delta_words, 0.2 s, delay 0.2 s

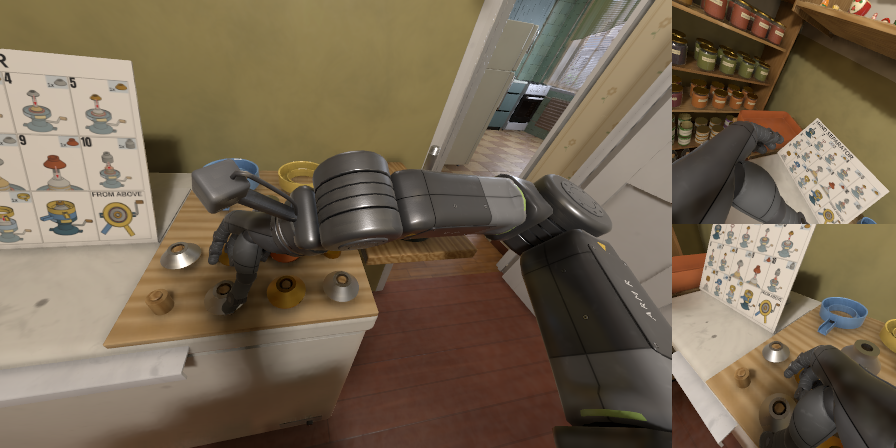R -128 265 185, -46 84 -29, -55 -1 84, 48, tips 15 3 124, 15 90 125, 6 44 74, -10 40 66, -22 39 60. L -364 -94 -97, 6 46 88, 100 1 -8, 96, tips 15 12 123, 21 -106 124, 4 -106 125, -13 -107 122, -28 -104 102. Base. Head -20 24. Camera 329, 6 64 77, 99 -10 0

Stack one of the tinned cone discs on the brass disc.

R right 1 down 6 tipaway 0 open 1t500500500i500500500m500500499r500500499l500500500 L right 0 B500500500
